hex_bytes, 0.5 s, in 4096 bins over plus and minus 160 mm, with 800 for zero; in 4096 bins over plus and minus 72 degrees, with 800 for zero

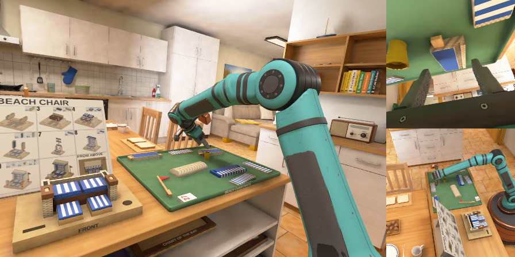R 78 274 1045, 60 71 36, -53 1 85, 66. Base. Camera 1136, 2 18 98, 100 -9 0

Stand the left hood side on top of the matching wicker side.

82A8038337FF7F980465C800800800
